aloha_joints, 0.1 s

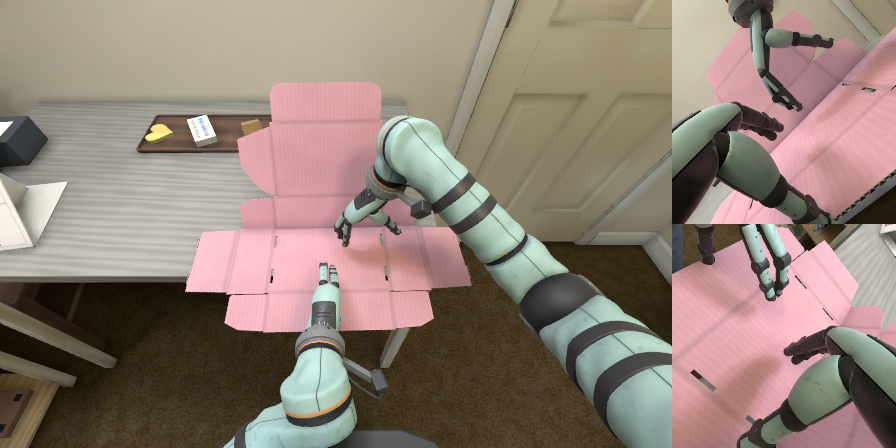R joints 56 21 -30 89 101 -126 6, 495 -66 860, 0 -31 -95, -1 95 -31, 81, tips 13 -10 103, 18 89 104, 3 90 105. L joints 6 4 -54 123 -27 -89 77, 384 9 831, 50 1 -87, -86 -2 -50, 81, tips 13 11 103, 18 -90 104, 3 -90 105. Torso joints 218. Base. Head 0 43. Camera 155 -1 1334, 61 0 -79, 0 -100 0
[0.107, 0.077, -0.940, 2.147, -0.472, -1.552, 1.335, 1.00, 0.013, 0.011, 0.103, 0.018, -0.090, 0.104, 0.003, -0.090, 0.105, 0.971, 0.367, -0.516, 1.554, 1.767, -2.191, 0.100, 1.00, 0.013, -0.010, 0.103, 0.018, 0.089, 0.104, 0.003, 0.090, 0.105, 0.218, 0.000, 0.000, 0.000, -0.002, 0.753]

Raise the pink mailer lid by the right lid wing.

[0.075, 0.089, -0.965, 2.180, -0.496, -1.559, 1.337, 1.00, 0.013, 0.010, 0.103, 0.017, -0.090, 0.104, 0.003, -0.090, 0.105, 0.970, 0.368, -0.516, 1.556, 1.768, -2.192, 0.102, 1.00, 0.013, -0.011, 0.104, 0.018, 0.089, 0.104, 0.003, 0.090, 0.105, 0.218, 0.000, 0.000, 0.000, -0.003, 0.753]
